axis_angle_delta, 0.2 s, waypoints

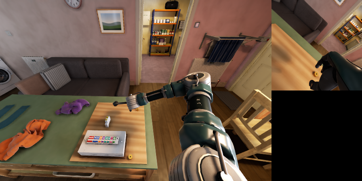R 518 -326 941, 8 -6 -100, 83 -54 10, 25, tips 15 19 124, 15 74 126, 6 44 74, -10 40 66, -21 39 59. Base. Camera 119 -60 1494, 61 -49 -63, -63 -78 0

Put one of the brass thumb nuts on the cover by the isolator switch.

position: 0.9 -5.4 -0.5; rotation: 0.57 0.69 0.44 3.4; gripper: 2.5; thumb: 0.0 0.0 -0.1; index: 0.0 0.0 0.0; middle: 0.0 0.0 0.0; ring: 0.0 0.0 0.0; little: 0.0 0.1 -0.1
base: 0.0 0.0 0.0
